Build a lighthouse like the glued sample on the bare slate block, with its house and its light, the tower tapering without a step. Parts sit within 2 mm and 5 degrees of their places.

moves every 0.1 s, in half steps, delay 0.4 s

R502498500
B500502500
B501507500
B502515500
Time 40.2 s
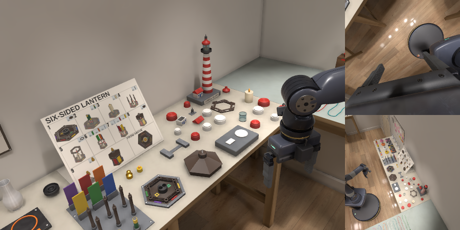C531 R562638387500600500594500533110e640548378

B503523500
B504531500
B505537500
B507544500
B507549500
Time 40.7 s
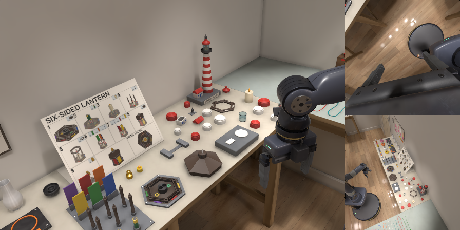C531 R558638386499600500594500533110e637548378

B507554500
B508559500
B509563500
B510567500
B510569501
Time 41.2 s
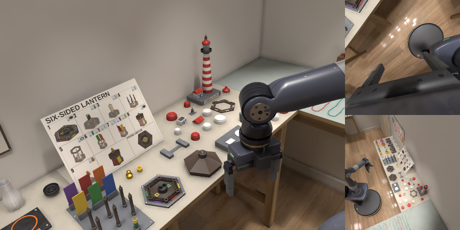C531 R535638381500600500594500533110e616548374

B509569501
B509572500
B510571500
B510569500
B510568500
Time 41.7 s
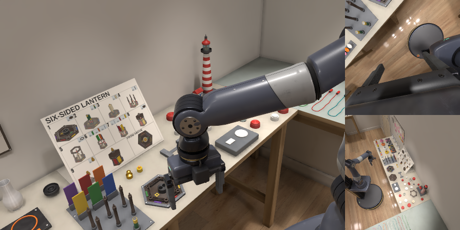C531 R500638374500600500594500534110e582548367

B509566500
B509563500
B508558500
B507553500
B506548500
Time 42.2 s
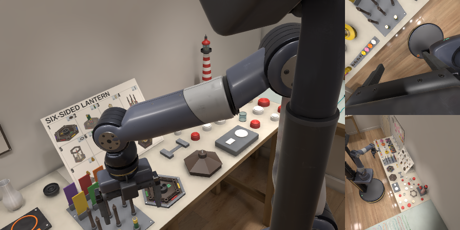C531 R462638366500600500594500534110e545548359

B506542500
B505535500
B504528500
B503521500
B502513500
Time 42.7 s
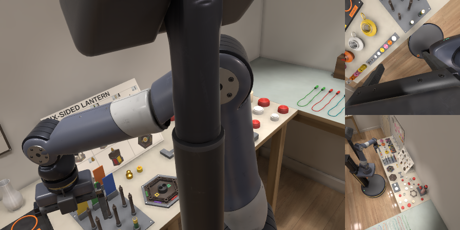C531 R433638360500600500594500534110e515548352

B501506500
hold
hold
hold
hold
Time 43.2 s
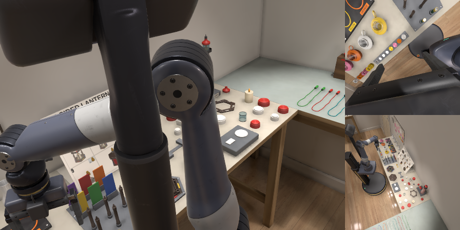C531 R421638358500600500594500534110e501548349

R493504517500500500464
R483508539502502500500
R467516566504504502500
R455524585508504503500
R448528594510506503500
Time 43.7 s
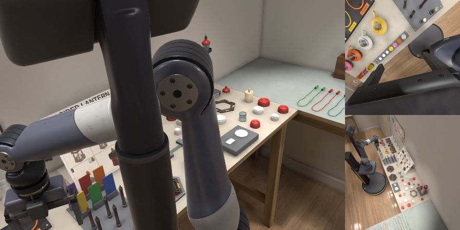C531 R421638358500600500594500534110e500548349

R448528594510506505500
R450528596510506505500
R450528596512506503500
R448528594512506503500
R448530596512506503500
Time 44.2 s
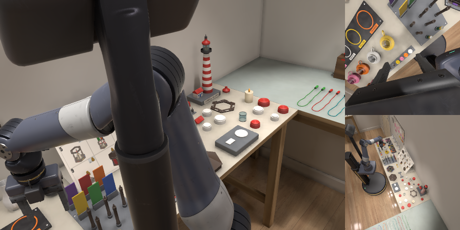C531 R410644378498600506596500530074e488551354

R450530596512508505500
R450530592512508505500
R448534592512506503500
R448538592512506503500
R451540590512506503500
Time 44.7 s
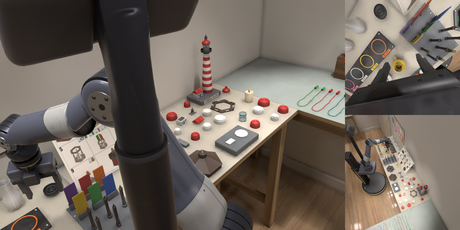C531 R396652404497599515597499524074e472559365

R453546589512506503500
R455554583510506503500
R460560575510506503500
R465572563510506503500
R474576548510506503500
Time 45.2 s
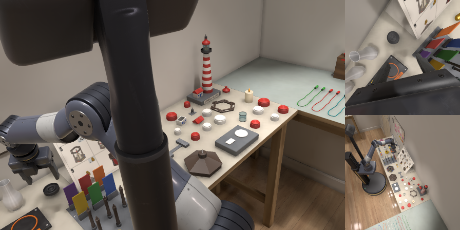C531 R382663429496597525598500518074e457574377

R486562527
R495544510
R500520500
R502506498502500500500
hold
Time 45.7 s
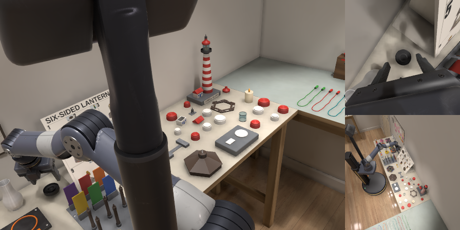C531 R373681446496594533599500512074e445595387

hold
hold
hold
R502496498
R504494496
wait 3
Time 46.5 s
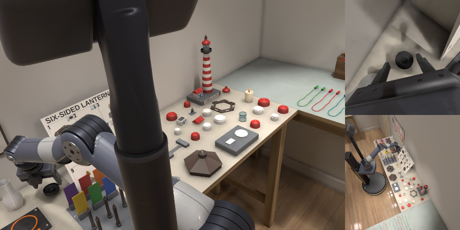C531 R372686447496594534599500512074e444599388

R504510498
R506522498
R506528498
R502526500
R502520500
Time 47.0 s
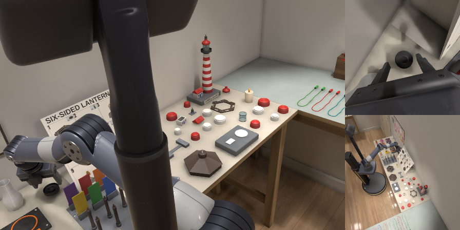C531 R372685446496594534599500512074e444598388

R502512498
R502504498
hold
hold
R502496498500500502472
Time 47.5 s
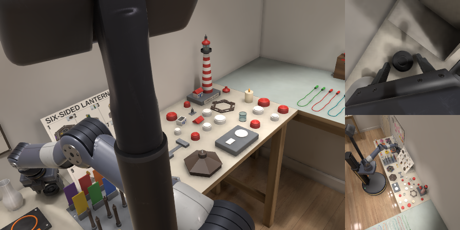C531 R373692446496594534599500512074e443601389

hold
R504498500500500500500
hold
hold
R502498498
R502496498
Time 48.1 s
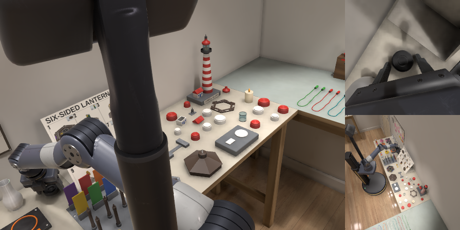C531 R373693446495594534599500512065e443601389

R502480498
R502460496
R502436480
R499420462
R497418442
R500430430
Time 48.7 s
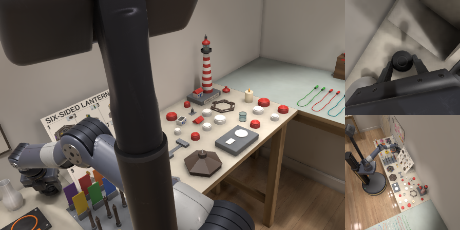C531 R373691446496594534599500512055e443601389

R497436417
R497446415
R497450411
R497452411
R497454409
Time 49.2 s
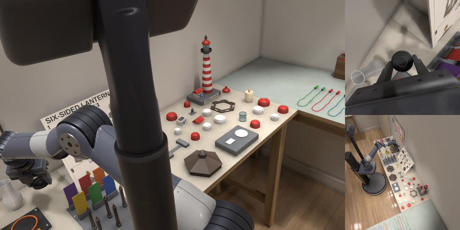C531 R372673435496594534599500512055e447588381

R497458409
R497458413
R498460422
R499470442
R499482462
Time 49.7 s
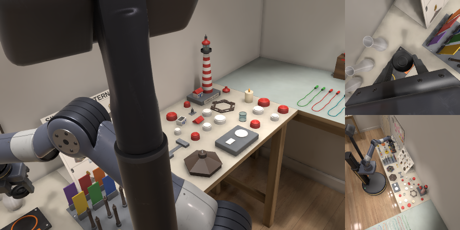C531 R371659411496594534599500512055e450577367

R501492484
hold
hold
hold
hold
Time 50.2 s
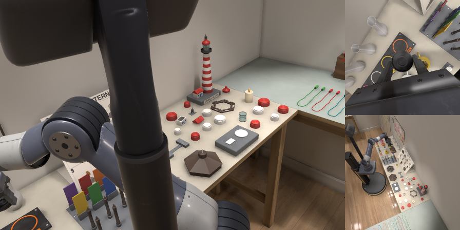C531 R369651393496594534599500512055e453573359

hold
R502500500
hold
R502500500
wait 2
R502498500
B502497500
B505491500
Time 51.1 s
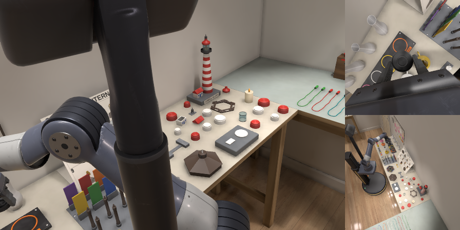C531 R369651392496594534599500512055e453573359

B509484500
B512478500
B515473500
B518467500
B521462500
B524457500
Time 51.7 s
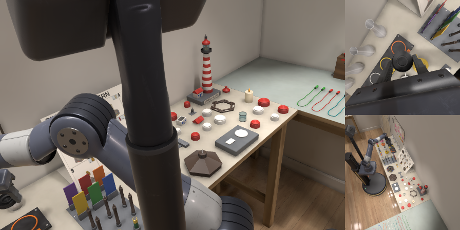C531 R373651396496594534599500512055e456572362

B527452500
B530448500
B531444500
B533442500
B534439500
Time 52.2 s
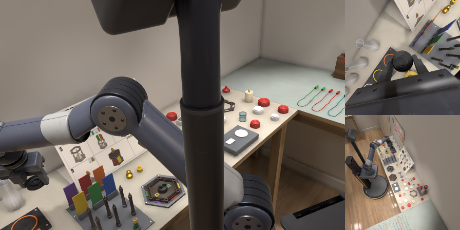C531 R388651413496594534599500512055e470572378

B535438500
B535436500
B535436500
B535437500
B535439500
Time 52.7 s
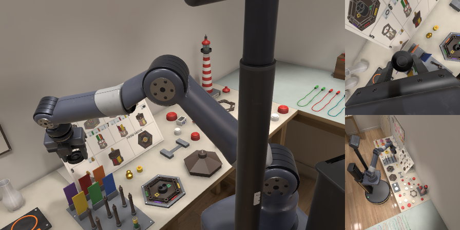C531 R411651441496594534599500512055e492572404

B534440500
B532443500
B530445500
B529449500
B527453500
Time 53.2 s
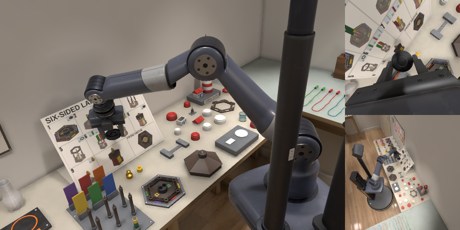C531 R437651470496594534599500512055e518573434

B524457500
B522461500
B518467500
B515472500
B512478500
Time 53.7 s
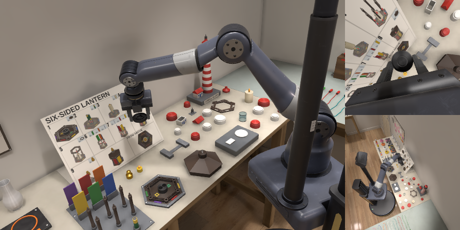C531 R458651494496594534599500512055e540573459

B509485500
B505491500
hold
hold
hold
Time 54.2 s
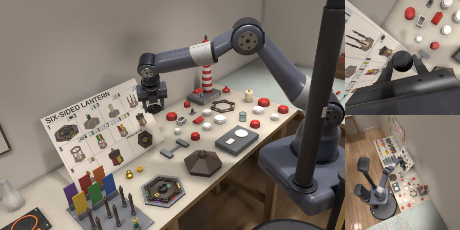C531 R470651508496594534599500512055e553573473

hold
R503506488
R502518472
R500538450
R501554434
